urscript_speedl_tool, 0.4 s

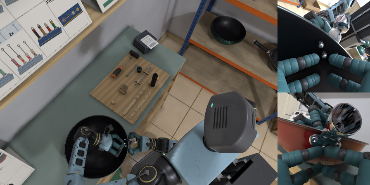R 16 1039 244, -98 -22 -4, 3 -29 96, 0, tips 19 -7 109, 19 8 109, -19 4 109, -19 -7 117. L 15 1034 223, 88 45 -13, 24 -67 -70, 13, tips 19 15 109, 19 -14 109, -19 -14 109, -19 14 109. Base. Camera 1090, 8 88 46, 100 -9 0

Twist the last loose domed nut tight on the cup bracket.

speedl(in_tool([0.000, 0.000, 0.000, 0.00, 0.00, 0.00]), a=5) # right
rq_move(255) # right
set_thumb([0.000, 0.000, 0.000]) # right
set_index([0.000, 0.000, 0.000]) # right
set_middle([0.000, 0.000, 0.000]) # right
set_ring([0.000, 0.000, 0.000]) # right
speedl(in_tool([0.002, 0.017, -0.004, -0.18, 0.08, -0.85]), a=5) # left
rq_move(226) # left
set_thumb([0.000, -0.003, 0.001]) # left
set_index([0.000, 0.000, 0.000]) # left
set_middle([0.000, 0.000, 0.000]) # left
set_ring([0.000, 0.000, 0.000]) # left
set_base([0.000, 0.000, 0.000])
